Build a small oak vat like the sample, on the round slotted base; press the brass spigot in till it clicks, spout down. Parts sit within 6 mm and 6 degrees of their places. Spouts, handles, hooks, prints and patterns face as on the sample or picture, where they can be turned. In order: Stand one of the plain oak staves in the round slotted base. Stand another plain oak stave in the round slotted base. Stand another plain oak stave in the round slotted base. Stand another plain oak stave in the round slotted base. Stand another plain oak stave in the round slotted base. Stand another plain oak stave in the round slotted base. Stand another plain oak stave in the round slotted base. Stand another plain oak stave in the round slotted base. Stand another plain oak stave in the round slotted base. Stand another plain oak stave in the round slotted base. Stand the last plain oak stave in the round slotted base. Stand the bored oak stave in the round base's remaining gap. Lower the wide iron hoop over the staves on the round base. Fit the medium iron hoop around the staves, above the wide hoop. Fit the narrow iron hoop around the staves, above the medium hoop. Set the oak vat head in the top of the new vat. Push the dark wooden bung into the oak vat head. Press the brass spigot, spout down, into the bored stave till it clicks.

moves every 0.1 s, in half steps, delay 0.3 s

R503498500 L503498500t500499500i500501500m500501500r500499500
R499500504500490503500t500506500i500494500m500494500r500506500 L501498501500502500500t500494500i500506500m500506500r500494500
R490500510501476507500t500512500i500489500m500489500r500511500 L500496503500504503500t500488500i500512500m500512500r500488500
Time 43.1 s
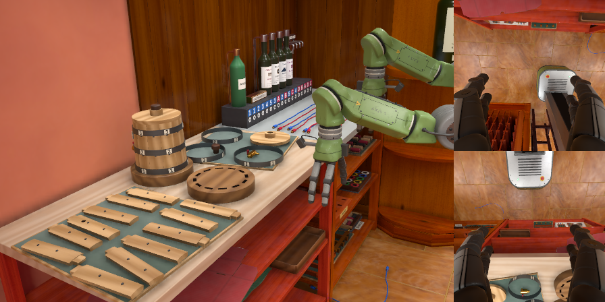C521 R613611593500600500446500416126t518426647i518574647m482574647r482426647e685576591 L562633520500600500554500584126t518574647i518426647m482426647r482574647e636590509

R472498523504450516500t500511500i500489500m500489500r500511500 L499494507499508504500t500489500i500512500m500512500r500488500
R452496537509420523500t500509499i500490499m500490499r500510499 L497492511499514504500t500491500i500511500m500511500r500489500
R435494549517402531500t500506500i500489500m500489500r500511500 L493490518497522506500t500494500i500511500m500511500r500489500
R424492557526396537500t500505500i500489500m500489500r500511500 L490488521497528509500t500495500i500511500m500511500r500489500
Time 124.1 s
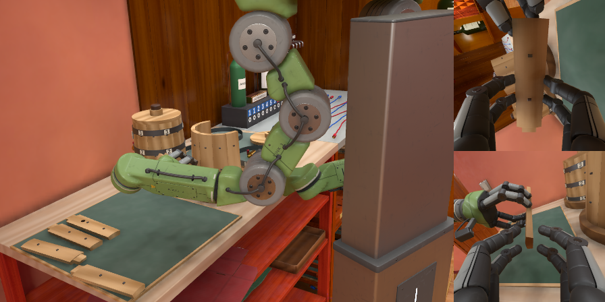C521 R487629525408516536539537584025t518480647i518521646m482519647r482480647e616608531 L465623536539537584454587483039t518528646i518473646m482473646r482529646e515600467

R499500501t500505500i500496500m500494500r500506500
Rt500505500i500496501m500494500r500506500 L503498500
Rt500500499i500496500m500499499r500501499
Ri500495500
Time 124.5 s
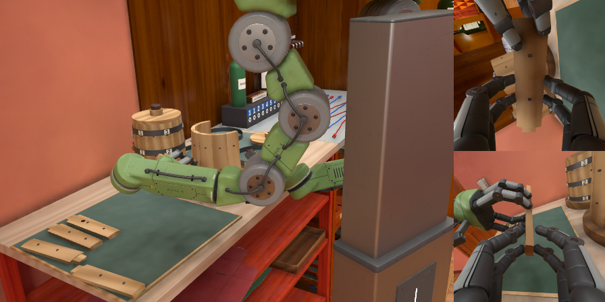C521 R483630527408516536540536584014t518486647i518517646m482513647r482486647e612608529 L464623536539537584454587483039t518528646i518473646m482473646r482529646e515600467

Ri500497500
Rt500511496i500486494m500483493r500517493
Rt500521491i500474486m500470485r500530485
Rt500527486i500465477m500462476r500538476
Rr500537477 Lt500480493i500528490m500528490r500472490
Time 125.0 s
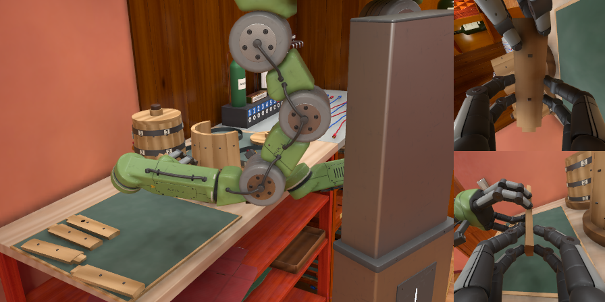C521 R483630527408516536540536584011t518486646i518513647m482513647r482486647e612608528 L465623536539537584454587483039t518528646i518473646m482473646r482529646e515600467

R501498499t500524487r500536478 Lt500493498i500510498m500510498r500490498
R503496500499500501500 L501496499t500501500i500500501m500499500r500501500
R506488508492502503500m500463477 L499494493t500501500i500499500m500499500r500501500
R513476518482506504500 L494494486t500501500i500499500m500499500r500501500
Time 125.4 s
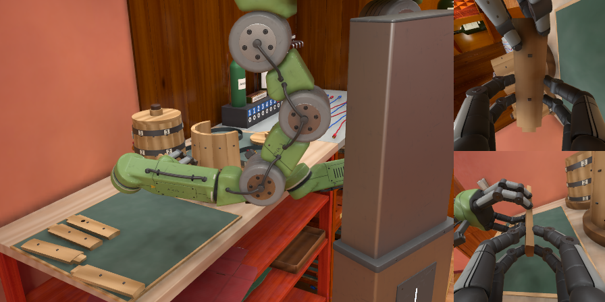C521 R483630527408516536540536584006t519490646i518512646m482511646r482489646e612608528 L465623536539537584454587483040t518528646i518472646m482472646r482529646e515600467

R524448530468514510500 L490492476t500502500i500499499m500499500r500501500
R537420537453520516500 L486490466497500500500t500503500i500499499m500498500r500503500
R546402542445526519500 L481496462490498501500t500503500i500497500m500497500
R548392545444530520500 L477506458482498504500t500503500m500497500
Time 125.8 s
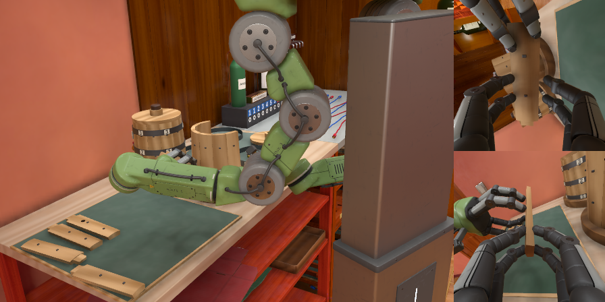C521 R484627529409518537541544580006t519490646i518512646m482511646r482489646e614608529 L464622534539537584454587483045t518530646i518469647m482470646r482531646e515600467

R548394551442530519500 L467516448473498507500t500502501
R546402559441530515500 L459520437465496510500
R541414575439530507500 L453524431460494512500i500499500
R535426587435530503500 L453524428459494510500
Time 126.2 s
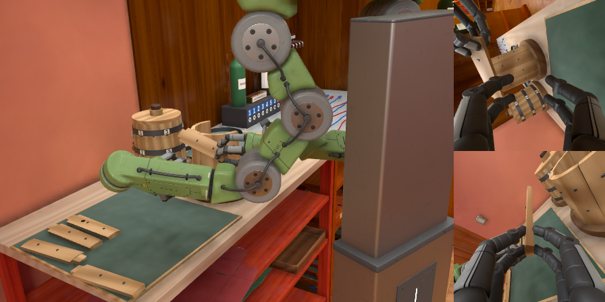C521 R493607538414523546545575549006t519490646i518512646m482511646r482489646e620605530 L459623526538545581453585475050t518533646i518467646m482467646r482533646e512599468

R529442602434530499500 L451524427459494510500
R521458610433530493500 L451526427458494512500
R511476617433528491500 L450526428458494512500
R504492622432530489500 L450526428459492513500
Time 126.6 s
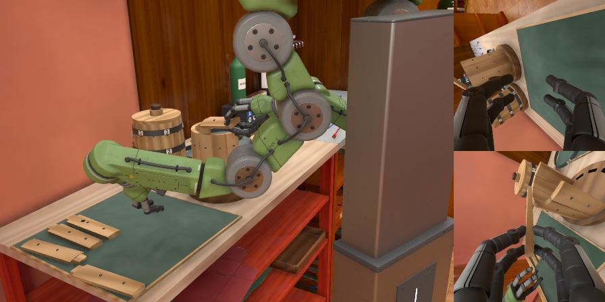C521 R501591554422541548547588501006t519490646i518512646m482511646r482489646e619602524 L449628511531567567449572452052t518534647i518466646m482467646r482533646e507596468

R497508626432532489500 L451526430458492514500
R491518623435532489500 L454528430458492514500
R485530617438534492500 L454526430459492516500
R481538608441536495500 L454526430462492516500
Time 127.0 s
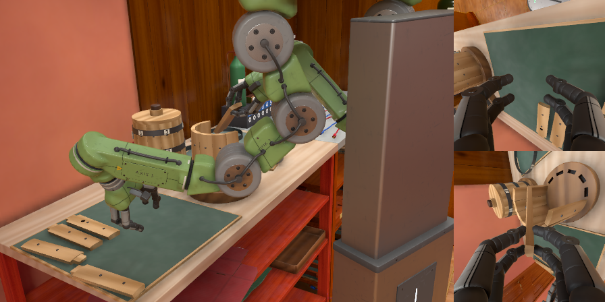C521 R503588578435567537547573451006t519490646i518512646m482511646r482489646e597597523 L439635496522586547447551432052t518534647i518466646m482467646r482533646e501594467

R477546598443538498500 L454526430462490516500
R474546586448538499500 L457524432462490516500
R475542574452538497500 L464520442468492516500
R476534561459534499500 L471518455475496511500
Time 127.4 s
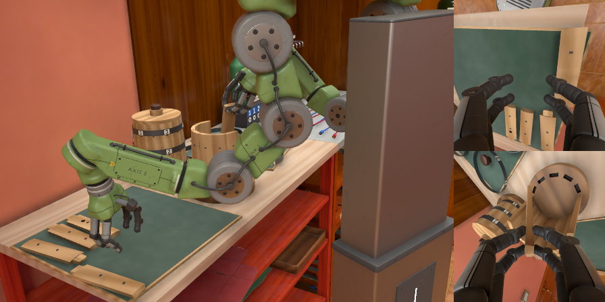C521 R499595602446582518534541415006t519490646i518512646m482511646r482489646e579586541 L428641481511597523448525418052t518534647i518466646m482467646r482533646e497598467

R479524538473526499500i500466479 L483516472483498509500
R480518520484516499500 L493514484492498506500
R482512504494508497500 L500512494
R483508497 L503508497499500501500
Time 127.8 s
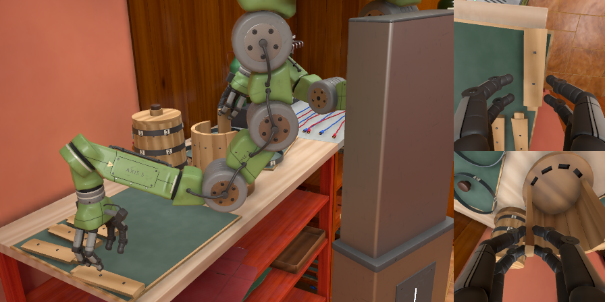C521 R494603617450587502511509401006t519490646i518512646m482511646r482489646e571578557 L421645469502600503451503413052t518534647i518466646m482467646r482533646e494603467

R490504496 L503504500
R497502497501500501500
hold
hold
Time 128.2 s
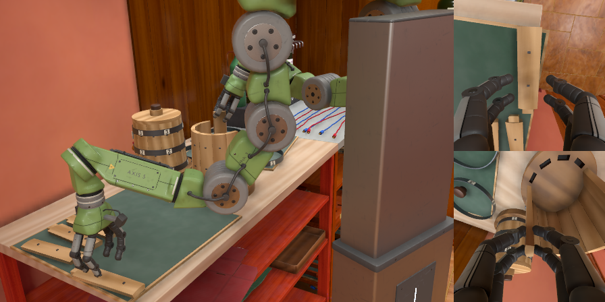C521 R490605618452587501506505400006t519490646i518512646m482511646r482489646e567576561 L420648468500600500451500413052t518534647i518466646m482467646r482533646e495604467

hold
R504498499
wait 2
R504498499
hold
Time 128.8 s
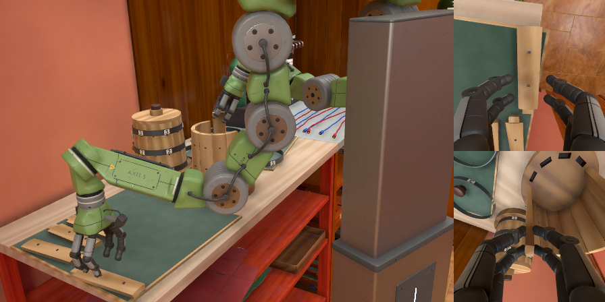C521 R490606618451587502506505400006t519490646i518512646m482511646r482489646e567576560 L420648468500600500451500413052t518534647i518466646m482467646r482533646e495604467

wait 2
R494504500500498500500 L503514500
R486510500500498497500 L503530500
R487516499 L503542500
R496518499 L503542500
R501524499 L503536500
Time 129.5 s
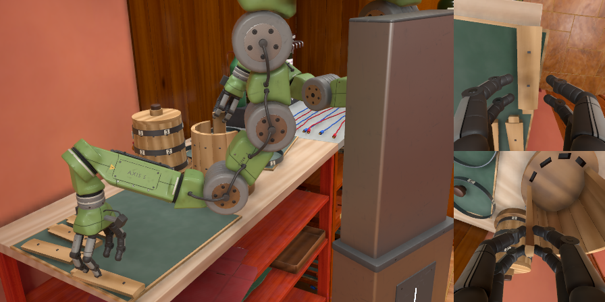C521 R490606618451587501507505400006t519490646i518512646m482511646r482489646e567576561 L420649468500600500451500413052t518534647i518466646m482467646r482533646e495605467

R504526499 L504526499
R507534499 L503512500
R506538500
R504534501 L501500501m500499501
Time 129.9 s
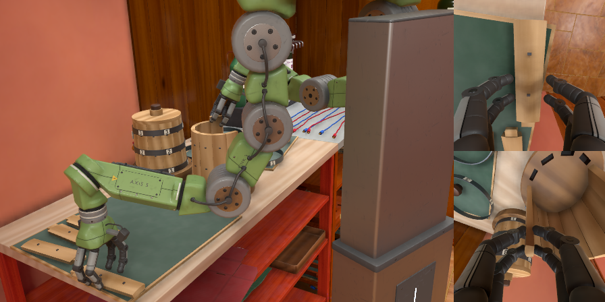C521 R487609618452588501507505400006t519490646i518512646m482511646r482489646e566577561 L420658468501600500451500413052t518534647i518466646m482467646r482533646e496606467

hold
Li500499501
Rt499524486i501467480m501463477r501536477
Rt499520490i501473486m501469483r501530483 Lt500497499i500502500m500502500r500498500
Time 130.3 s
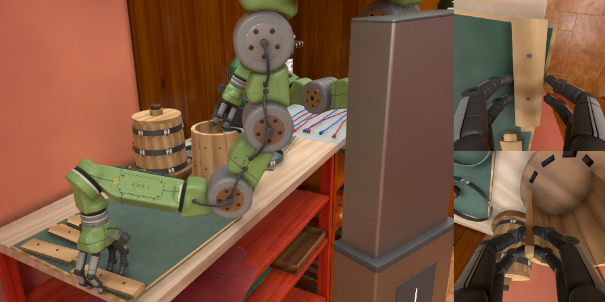C521 R488613618451587502507506400006t519490646i518512646m482511646r482489646e566578560 L420659468500600500451500413052t518534647i518466646m482467646r482533646e496607467

R504514499t500508497i500489496m500487495r500513495 Lt500495500i500505500m500505500r500496501
R504512499t501500500i500500501m500500501r500500501 Lt500495500
R504510499500500500500t500499500i500501500m500501500r500499500 Lt500495500i500505500m500505500r500496500
R504508499t500498500i500501500m500501500r500499500 Lt500495500i500505500m500505500r500495500
R503502500t500498499i500501499m500501499r500498499 L501500499t500499500i500501500m500501500r500498500
